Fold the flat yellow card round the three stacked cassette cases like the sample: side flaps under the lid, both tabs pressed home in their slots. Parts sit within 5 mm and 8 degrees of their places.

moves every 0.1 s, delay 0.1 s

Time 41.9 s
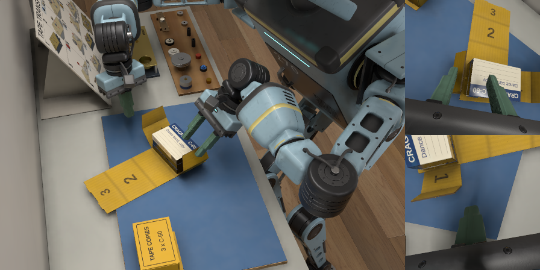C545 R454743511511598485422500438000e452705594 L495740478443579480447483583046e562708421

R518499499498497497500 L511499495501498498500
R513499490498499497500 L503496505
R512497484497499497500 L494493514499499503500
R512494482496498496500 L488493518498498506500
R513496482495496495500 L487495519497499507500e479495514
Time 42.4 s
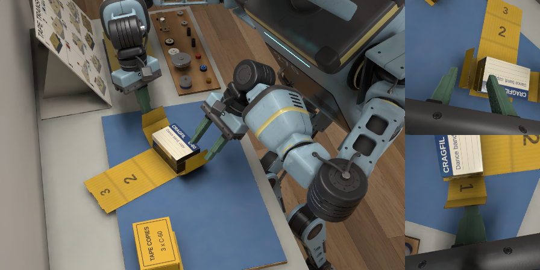C545 R464741509517597481426500433000e452706595 L498738477445581479443482580046e563708420

R512499483495496495500e500502491 L489497516497499507500e482496513
R509502486496497496500 L492500512497499506500e486496511
R506503490496498497500 L494502509498499505500e490495508
R504503495 Le496496504
R501502499499499499500 L499501501
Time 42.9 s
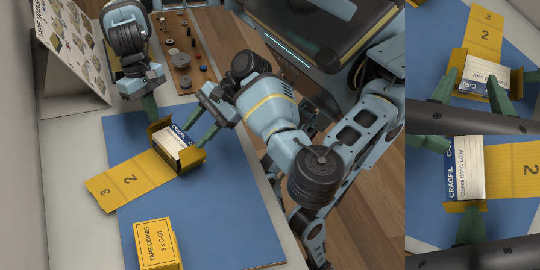C545 R469741501526593474430500429000e452708590 L493737485437573474443479580046e554705426

hold
R500501500 L500501500
hold
R501500498500499499500 L499501501499500501500
R505503492496496495500 L497502504498499502500
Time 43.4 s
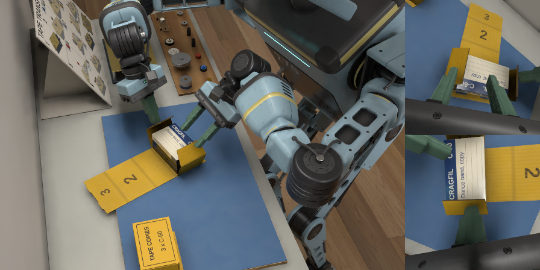C545 R470741501527593474430500428000e452708590 L493738485436573474443479580046e554705427

R509505486491493491500 L494504509497499503500e488493510
R508505488490491489500 L492505512497500501500e486484513
R505503492491489489500 L491505512496500499500e485479515
R501503496494490493500 L493506509494500497500e485478517
R500504498497493496500 L495508508492500494500e484484519
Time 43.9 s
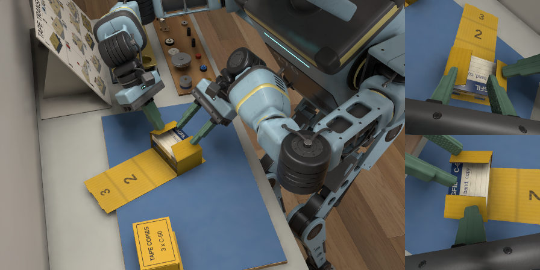C545 R473743496545583467441500419000e453715589 L490740489435570469443482580046e548700432

R499503499500496499500 L495507508491500493500e483485523
L494506508491500494500e485481522
R499503500 L496506505495500496500e491489514
R498501500 L498506502e496497507
R493494501 L500505499500500500500e499501502
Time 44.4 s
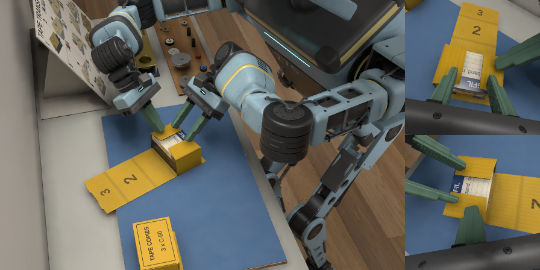C545 R473744495550581469447500415000e454716587 L487743493442571459442500581046e540691442

R486487501500501501510 L500505499e500504499
R481488500503504504508 L500506500e500503499
R478493498507507507513 L501507500e500503499
R476498495510509510500 L500508499
R475503493511510511508 L500509499
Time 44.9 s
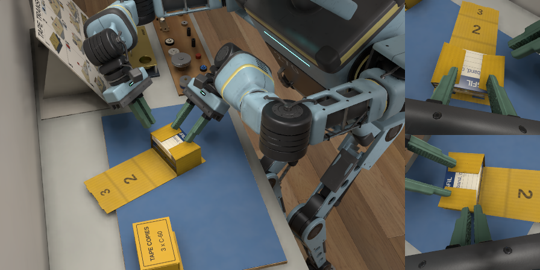C545 R466739495544585470442501418013e453711585 L487744494441570459442499581046e540691443

R475506492511510511500
R475508492511510511507
R476510491511510511500
R477513491511510511507
R479518490510510511500
